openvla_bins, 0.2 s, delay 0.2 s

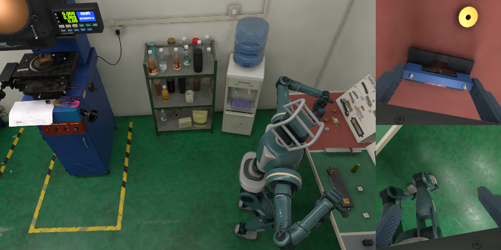R 675 462 1462, 3 63 78, -45 70 -55, 110. L 949 -64 2114, 2 64 77, 3 76 -64, 93. Base. Camera 1654, -3 -64 -77

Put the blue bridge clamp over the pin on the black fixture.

128 128 128 128 128 128 255 128 128 128 128 128 128 185 128 128 128
